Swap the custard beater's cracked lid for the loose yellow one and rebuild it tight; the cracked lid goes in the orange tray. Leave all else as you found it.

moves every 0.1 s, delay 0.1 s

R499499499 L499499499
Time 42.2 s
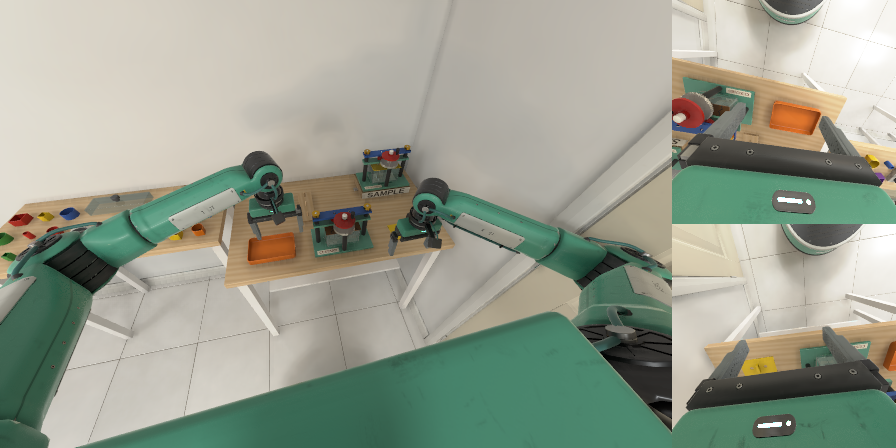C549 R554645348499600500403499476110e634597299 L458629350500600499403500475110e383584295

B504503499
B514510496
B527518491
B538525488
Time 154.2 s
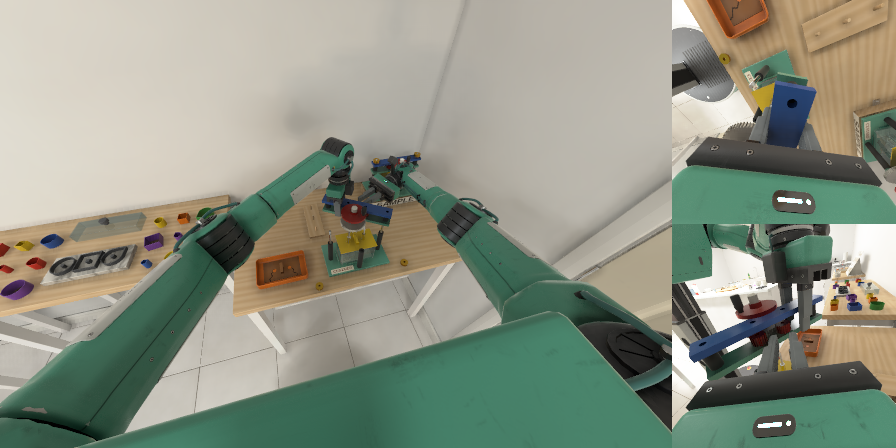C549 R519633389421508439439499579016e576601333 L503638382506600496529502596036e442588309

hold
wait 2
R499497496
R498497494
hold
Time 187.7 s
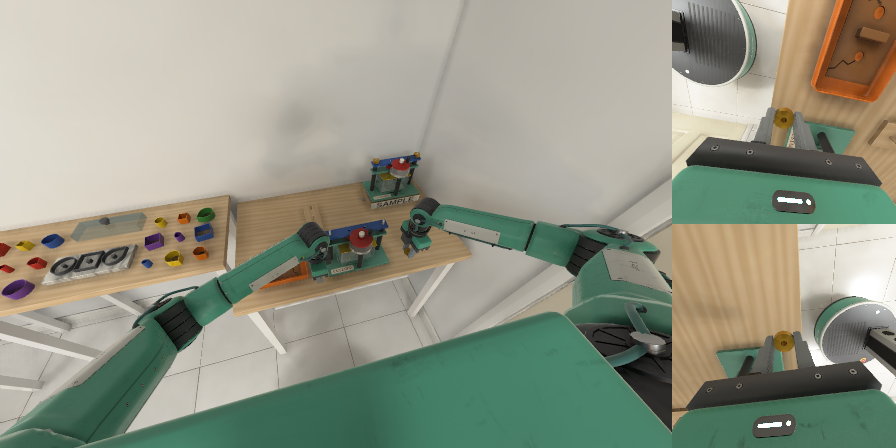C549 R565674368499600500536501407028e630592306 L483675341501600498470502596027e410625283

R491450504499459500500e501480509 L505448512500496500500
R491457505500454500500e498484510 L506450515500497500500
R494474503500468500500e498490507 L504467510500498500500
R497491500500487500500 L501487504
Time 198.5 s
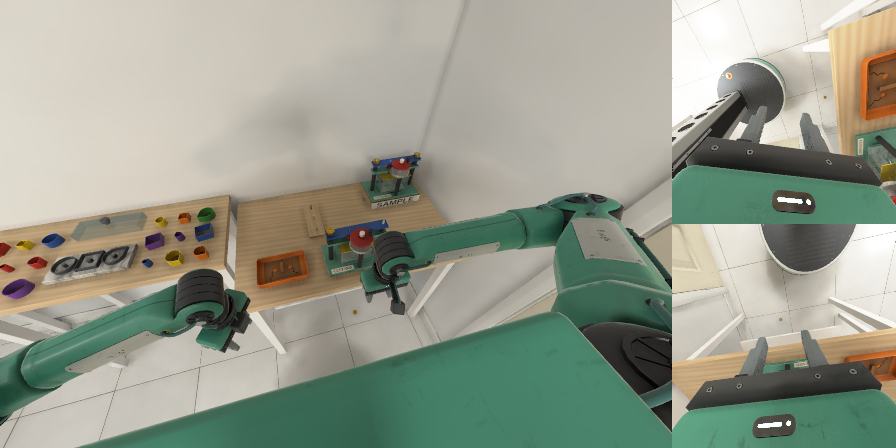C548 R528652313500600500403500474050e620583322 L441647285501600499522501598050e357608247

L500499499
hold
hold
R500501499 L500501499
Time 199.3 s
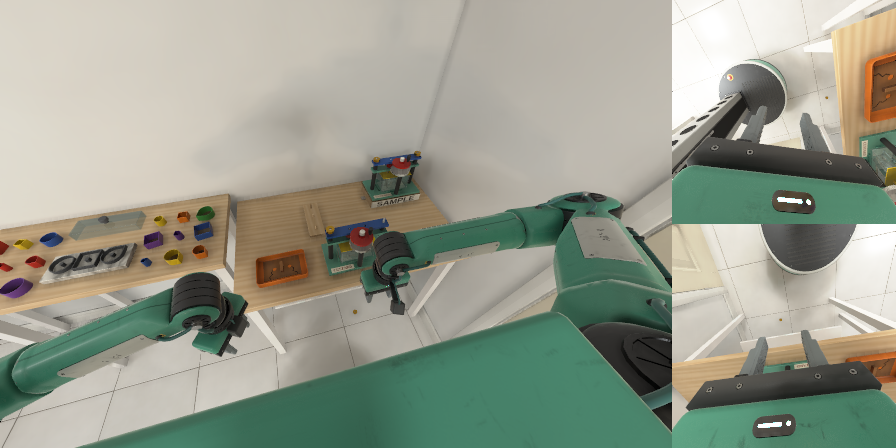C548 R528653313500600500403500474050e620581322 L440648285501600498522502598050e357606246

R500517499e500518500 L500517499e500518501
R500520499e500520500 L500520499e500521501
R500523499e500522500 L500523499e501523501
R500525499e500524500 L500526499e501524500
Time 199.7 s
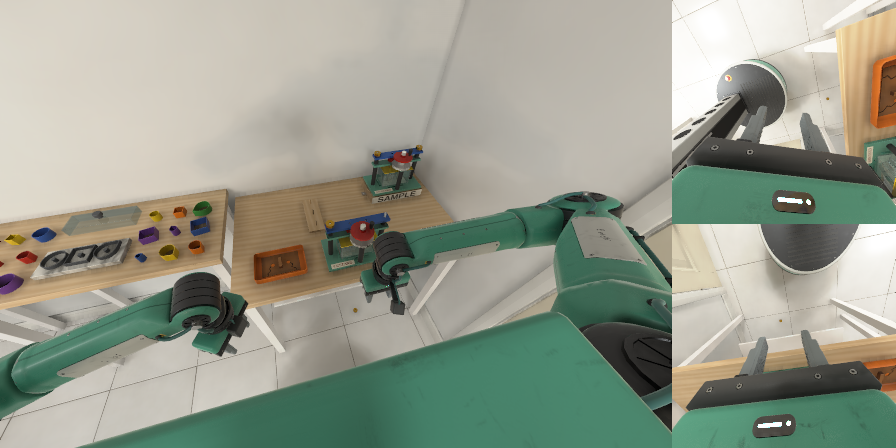C548 R528653313500600500403500474050e620582322 L440648285501600498522502598050e356607246

R500527499e500525499 L501526499e501524499
R500523499e500523499 L500523499e501522500
R500521499e500521500 L500521499e500521500
R500519499e500520500 L500519499e500521501
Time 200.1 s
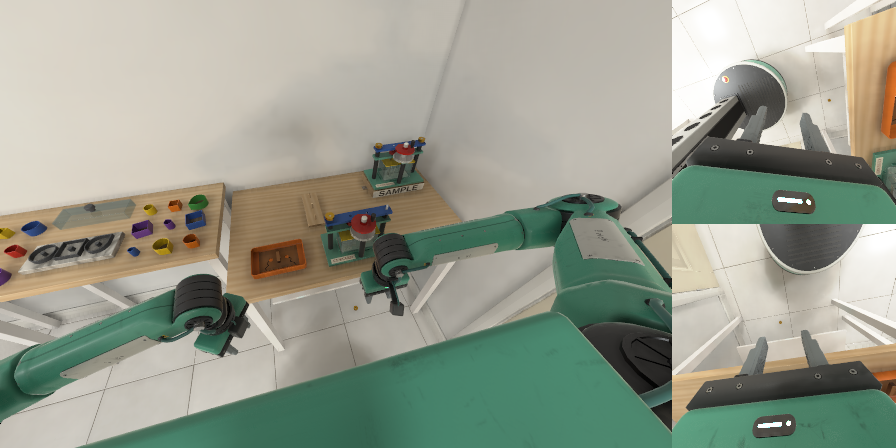C548 R528654313500600500403500474050e619582321 L440649285501600498522502598050e357606246

R500519499e500520500 L500519499e500521501
R500520499e500521500 L500520499e500521501
R500522499e500521500 L500522499e500521501
R500520499e500521500 L500520499e500521501
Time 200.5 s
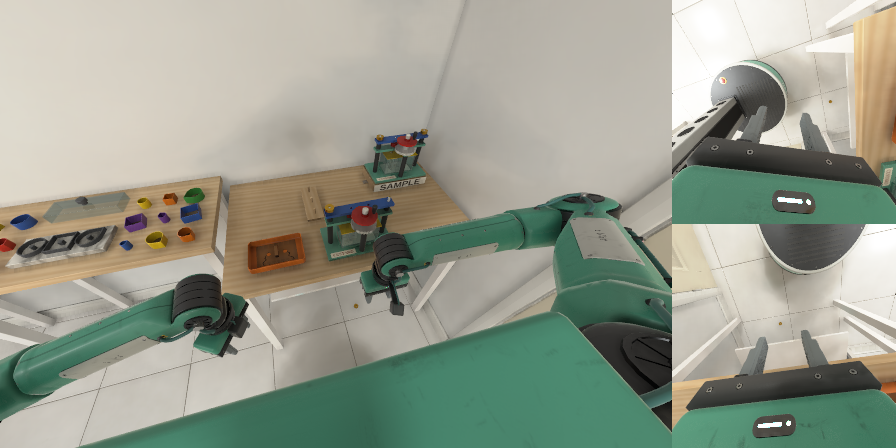C548 R528654313500600500403500474050e619581322 L440649284501600498522502598050e357606246

R500520499e500521500 L500520500e501522501
R500520499e501521500 L500520499e501522501
R500522499e500522500 L501522499e500522501
R500521499e500521500 L500521499e500521501
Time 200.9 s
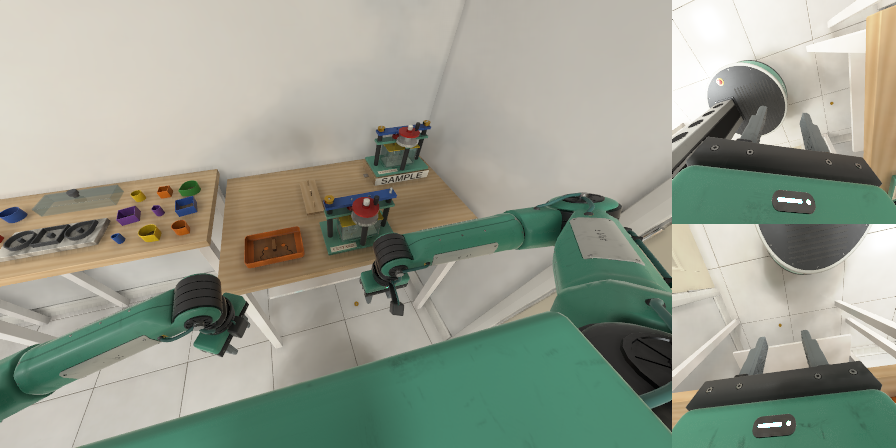C548 R528654313500600500403500474050e619581322 L440649285501600498522502598050e357606246

R500522499e500522500 L500522499e500522500
R500521499e501521500 L500521499e500522500
R500520499e501521500 L500520499e500521501
R500521499e500521500 L500521500e500521501
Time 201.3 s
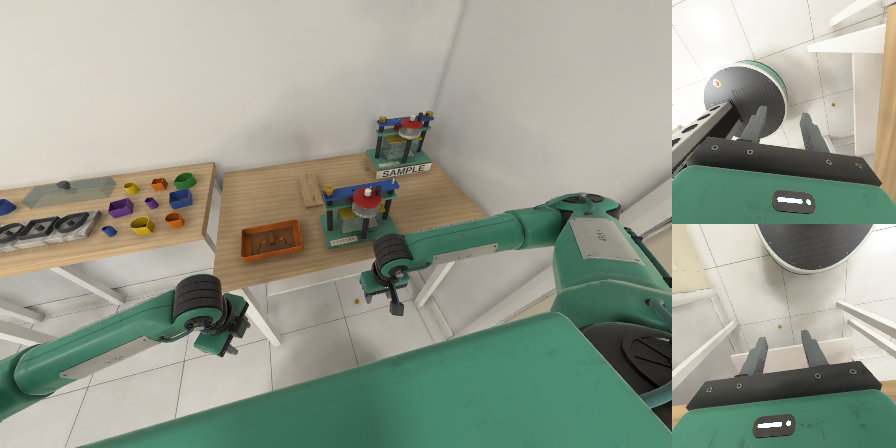C548 R528654313500600500403500474050e619582322 L440649285501600498522502598050e357606246

R500521499e500521500 L500521499e500522501
R500520499e501521500 L500520499e501522501
R500521500e501522499 L500521499e501522500
R500521499e500521499 L500521499e501521500
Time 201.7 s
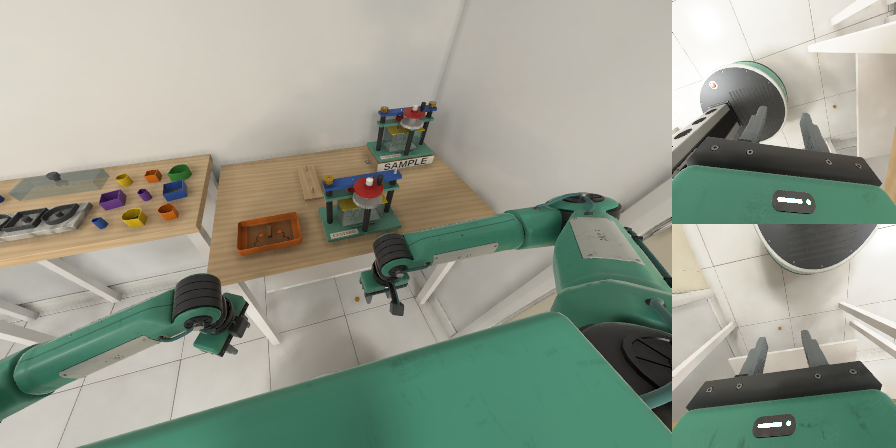C548 R528654313500600500403500474050e619582322 L440649285501600498522502598050e357607246

R500519499e500519500 L500520499e500520501
R500518499e500519500 L500519499e500520502
R500520499e501521500 L500520499e500521501
R500522499e500522500 L500521500e501522501
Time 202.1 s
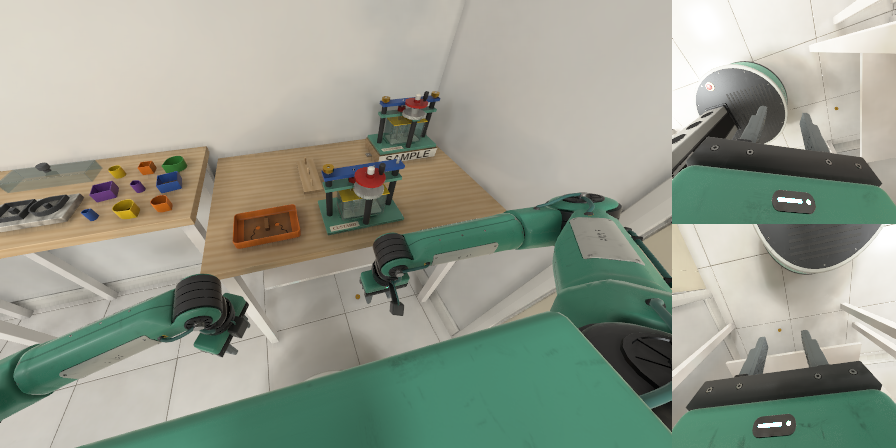C548 R528654313500600500403500474050e619581322 L440649285501600498522502598050e357606246

R500522500e500522500 L500522500e501522500
R500519500e501520500 L500519499e501521501
R500519499e501520500 L500519499e500521501
R500521499e500521500 L500520499e500522501
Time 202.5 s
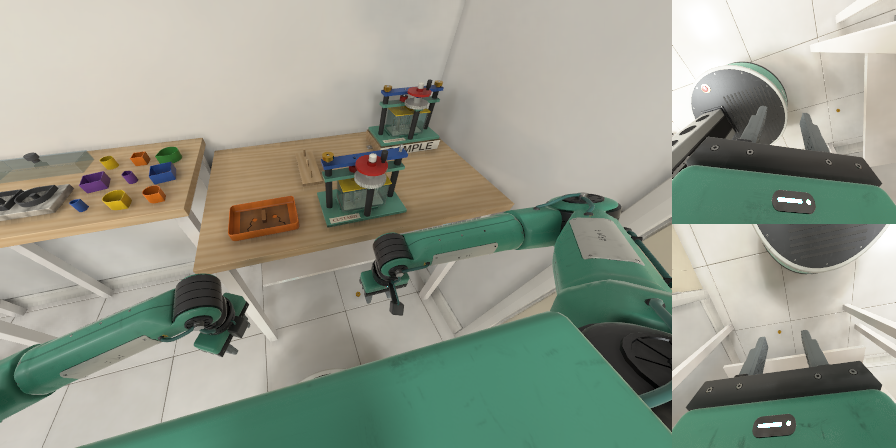C548 R528654314500600500403500474050e619582322 L440649285501600498522502598050e357606246

R500522499e500522500 L500522499e500522501
R500522499e500523500 L501523499e500523501
R500522499e501522499 L500522499e501523501
R500521500e501522499 L500521499e501522500
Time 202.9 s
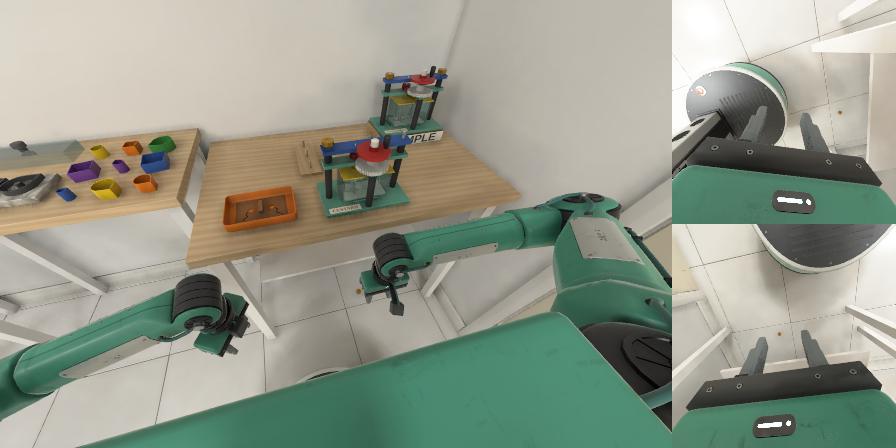C548 R528654313500600500403500474050e619581322 L440649285501600498522502598050e357606246

R500519500e501520500 L500519500e500520501
R500520499e500520500 L500520500e500521501
R500519499e500520500 L500519499e500521501
R500516499e501519500 L500517499e500520502
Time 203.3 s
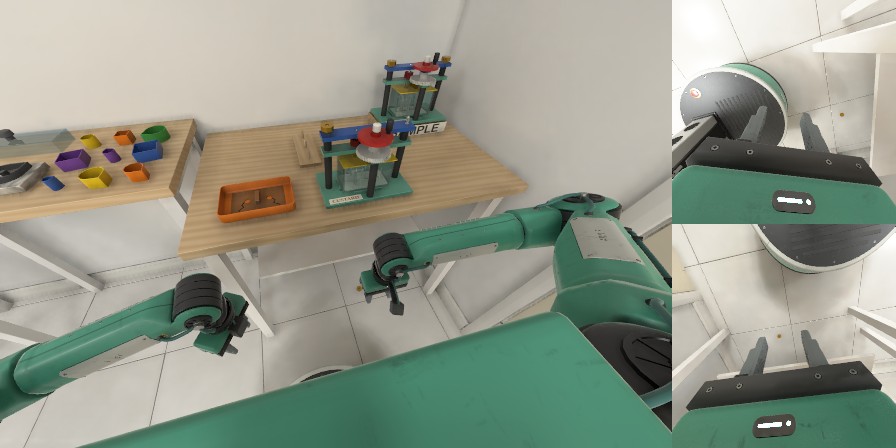C548 R528654313500600500403500474050e619581322 L440649285501600498522502598050e357606246

R500513499e501516500 L500513499e500517503
R500510499e501512500 L500509499e500513502
R500506500 L500506500e501508501
R500503500
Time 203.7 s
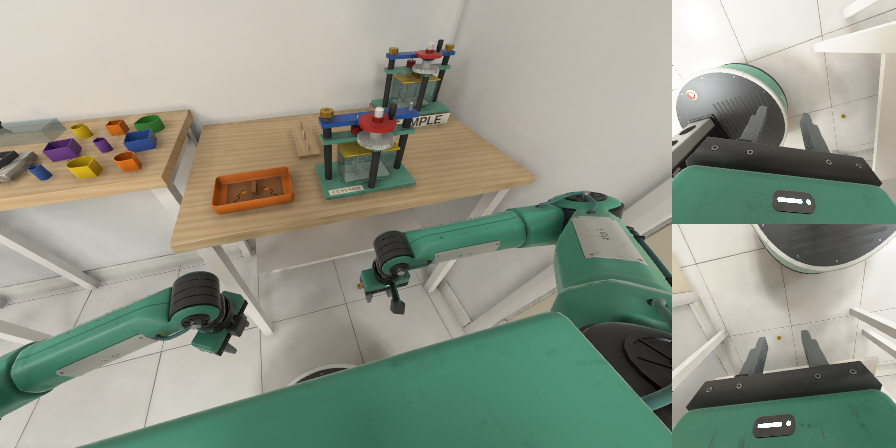C548 R528652313500600500403500474050e620581322 L440647285501600498522502598050e356606247

L500501499
hold
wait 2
L500501500
R500502499 L500503500
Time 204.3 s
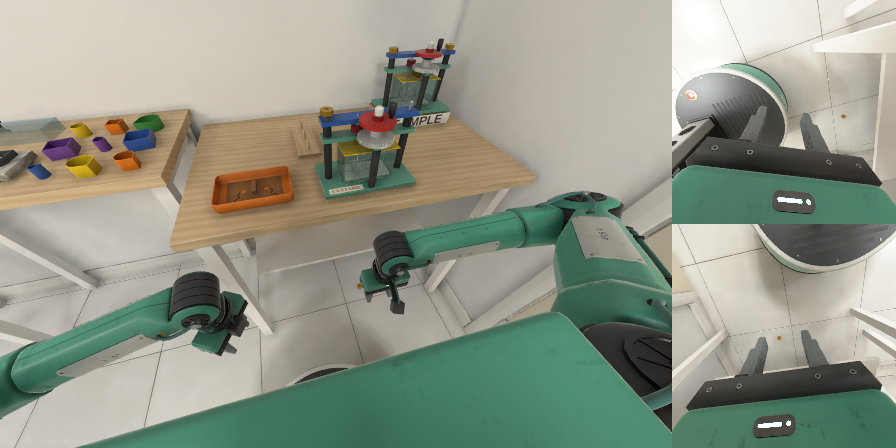C548 R528652313500600500403500474050e619582322 L440647285501600498522502598050e356607247

R500506499e501507500 L501506499e500507501
R500511499e501512500 L501511499e500512501
R500515500e501516500 L500515499e500517501
R500518500e501518500 L500518500e500519500
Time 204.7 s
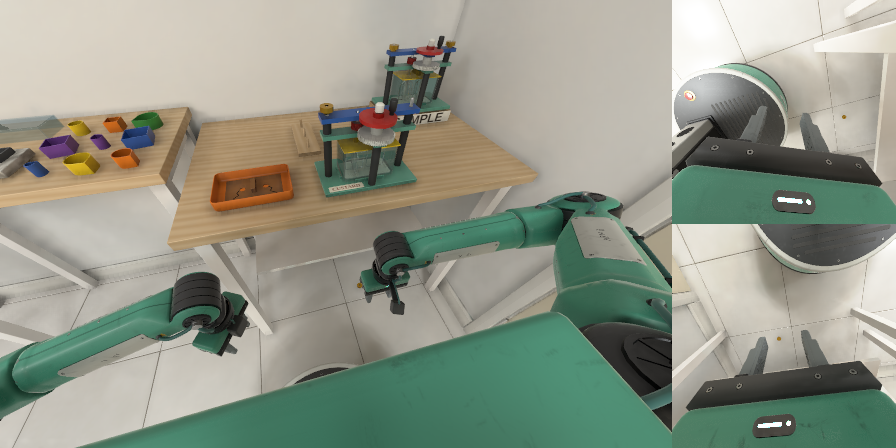C548 R528653313500600500403500474050e619583322 L440648285501600498522502598050e357608247

R500522499e500521499 L500522499e500521500
R500525499e500523499 L500525499e500522499
R500526499e500524499 L500526499e500523498
R500523500e500522499 L500522500e501522499
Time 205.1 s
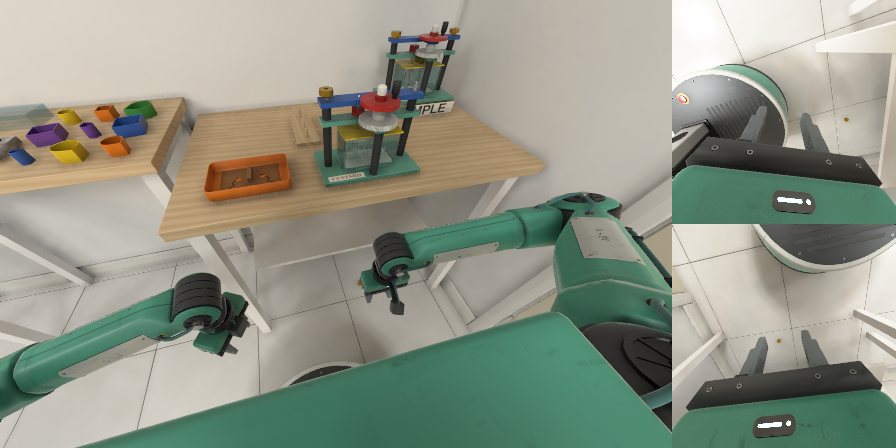C548 R528654313500600500403500474050e619582322 L440649285501600498522502598050e357607246

R500518500e500519500 L500518500e500520501
R500518499e501519500 L500518500e500520501
R500520499e501520500 L500520499e500521500
R500520499e500520500 L500520499e500520501
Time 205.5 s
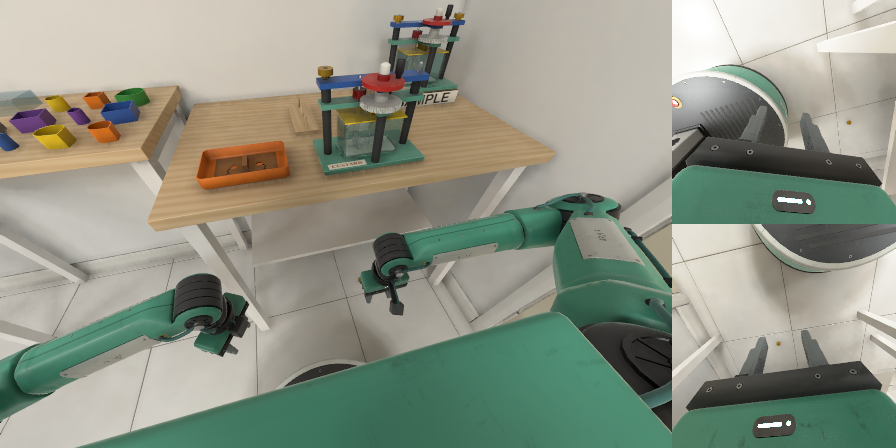C548 R528654314500600500403500474050e619583322 L440649285501600498522502598050e357607246

R500520500e500520500 L500520499e500521501
R500519500e501521500 L500520500e500521501
R500520500e501521499 L500521500e500522500
R500521499e500521500 L500520500e500521500
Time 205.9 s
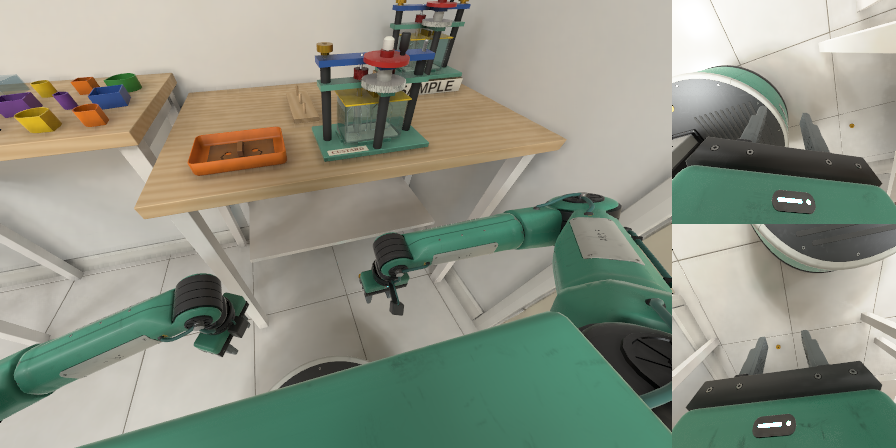C548 R528654314500600500403500474050e619583322 L440649285501600498522502598050e357607246

R500520499e500520500 L500519499e500521501
R500521499e500521500 L500521499e500522501
R500522500e501522499 L500522499e500523500
R500521500e501522499 L500521500e500522500
